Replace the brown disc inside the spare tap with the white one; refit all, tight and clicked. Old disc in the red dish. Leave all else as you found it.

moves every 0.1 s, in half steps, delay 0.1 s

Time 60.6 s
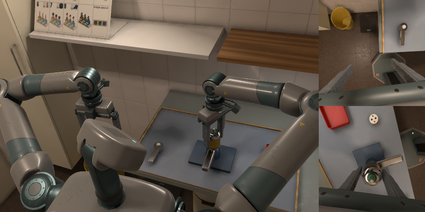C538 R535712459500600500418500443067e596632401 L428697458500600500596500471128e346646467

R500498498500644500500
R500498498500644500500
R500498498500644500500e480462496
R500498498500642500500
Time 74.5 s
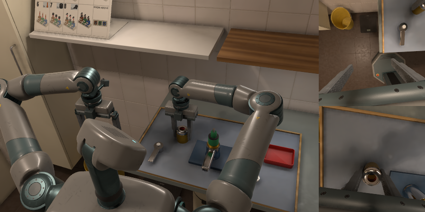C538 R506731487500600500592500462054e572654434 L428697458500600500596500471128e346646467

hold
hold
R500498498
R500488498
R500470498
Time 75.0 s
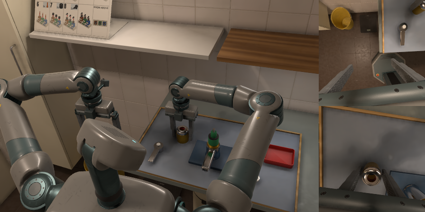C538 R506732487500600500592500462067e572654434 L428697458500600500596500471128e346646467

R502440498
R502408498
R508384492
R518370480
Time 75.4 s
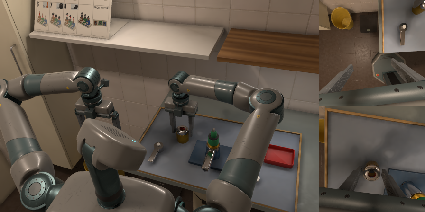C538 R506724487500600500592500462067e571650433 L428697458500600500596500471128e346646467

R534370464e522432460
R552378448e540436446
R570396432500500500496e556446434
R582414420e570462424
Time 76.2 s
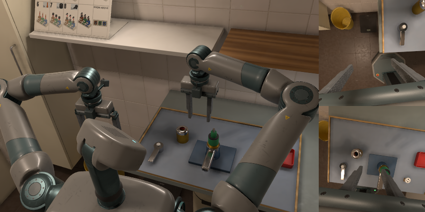C538 R525691469500600501592500462063e588634412 L428697458500600500596500471128e346646467

R550586450
R526600474
R510588488
R500566496
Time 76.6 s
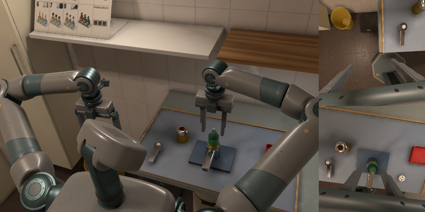C538 R535704459500600501592500462063e599643404 L428697458500600500596500471128e346646467

R498540498
R498520498
hold
hold
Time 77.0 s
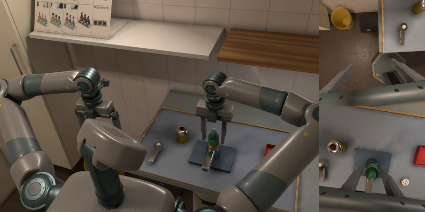C538 R535711459500600500592500462063e600646404 L428697458500600500596500471128e346646467

hold
R500498498500500500460
R500498498500500500460
R500498498500500500460
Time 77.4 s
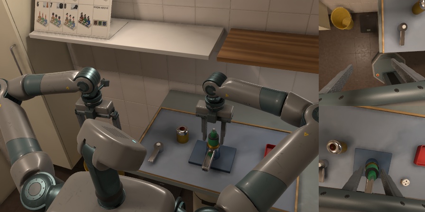C538 R535712459500600500592500462043e600646404 L428697458500600500596500471128e346646467

R500498498500500500490
R500496498500500500490
R500480498500500500490
R500456498e492476498
R496422496e488460496
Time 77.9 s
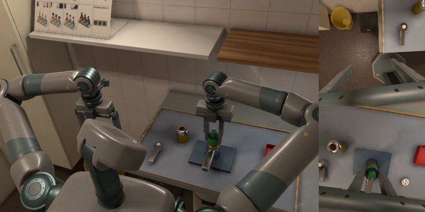C538 R535710459500600500592500462041e600646404 L428697458500600500596500471128e346646467

R488400494e480446498
R454424484e470452514
R416468474e458464534
R392524468e450488554
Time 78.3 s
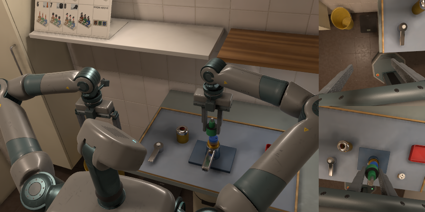C538 R531697458500600500592500462041e597638404 L428697458500600500596500471128e346646467

R386560468e448506564
R390586468e448520568
R396596468
R404602468
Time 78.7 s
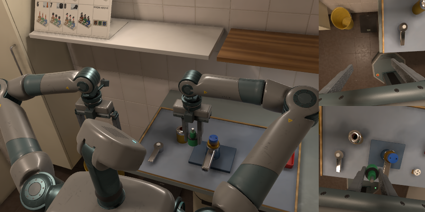C538 R512707453501600500592499462041e589637413 L428697458500600500596500471128e346646467

R412604472
R428600476
R444590482e458546550
R464570486e472538534
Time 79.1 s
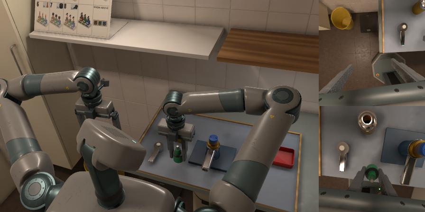C538 R498724449501600500592499462041e580644425 L428697458500600500596500471128e346646467

R480552492e482528522
hold
R498512498
R500502498
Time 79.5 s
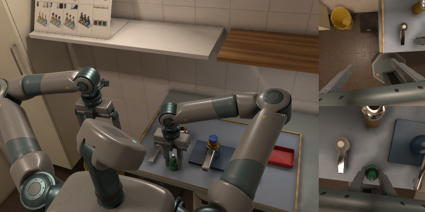C538 R495733448500600500592500462041e576649430 L428697458500600500596500471128e346646467

hold
hold
R500500498500498500513
hold
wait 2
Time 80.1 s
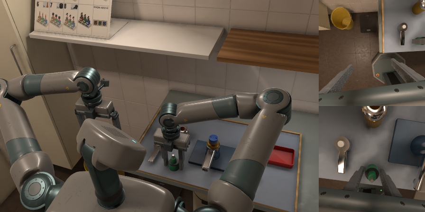C538 R495733448500600500593500462054e576649430 L428697458500600500596500471128e346646467

R502490496500498500500
R502474496500494500500
R504448498500486500500
R506420500500480500500
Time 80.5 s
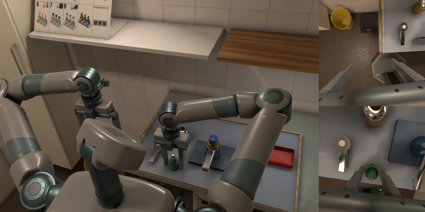C538 R495730448500600500594500465054e576647429 L428697458500600500596500471128e346646467

R516400502500474500500
R534390508500472500500e526450460
R558394514500472500500
R580406520500470500500
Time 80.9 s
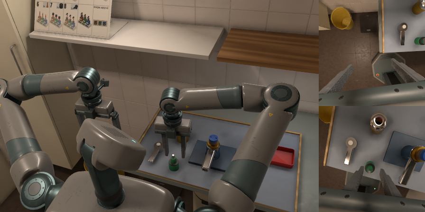C538 R499713449500600500598500480054e580639423 L428697458500600500596500471128e346646467

R600426524500470500500
R612446528500470500500
R620468530500472500500e564520442
R620488530500472498500e560528446
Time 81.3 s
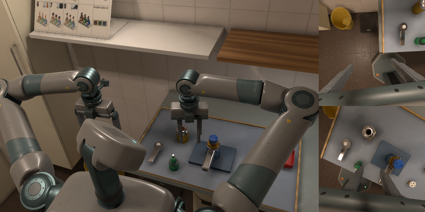C538 R514703454500600500600500495054e588639415 L428697458500600500596500471128e346646467

R608510526500472498500e552532454
R590526522500470498500
R564534516500472498500
R538534508500478498500
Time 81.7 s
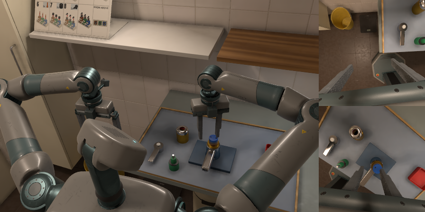C538 R532705458499600500599501512054e598644407 L428697458500600500596500471128e346646467

R518528502502486498500
R506514500502492500500
hold
R500500498
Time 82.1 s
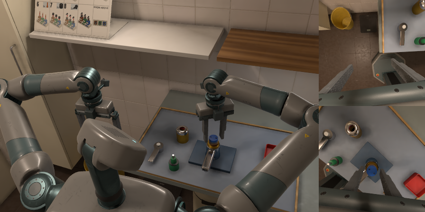C538 R535709459500600500598500521054e600648405 L428697458500600500596500471128e346646467

hold
hold
R498498498500500500460
R498498498500500500460
R500498498500500500466
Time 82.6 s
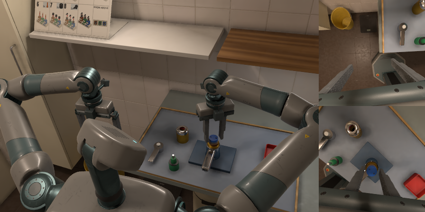C538 R535709459500600500598500521034e600649405 L428697458500600500596500471128e346646467

R500498498
R500488498
R500470498
R484458498
R454460500
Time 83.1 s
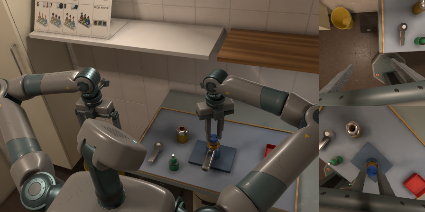C538 R535708459500600500598500521033e600648405 L428697458500600500596500471128e346646467

R420480502500500498500e452474550
R392512502e436484570
R380542504e428496578
R378566502
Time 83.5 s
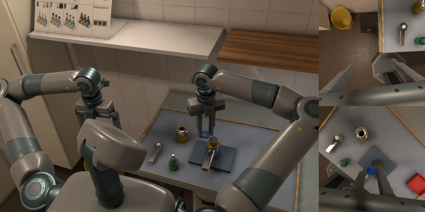C538 R525704460501600500598499521033e594644411 L428697458500600500596500471128e346646467

R388584502
R404598500
R426604500
R448600500e468556542
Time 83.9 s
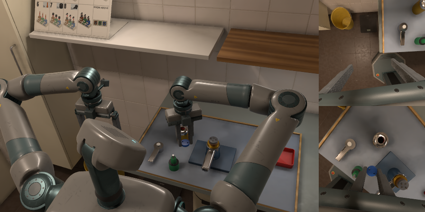C538 R504719461501600500598499521033e579650427 L428697458500600500596500471128e346646467

R470584498
R486564498
R496540496
R500520498
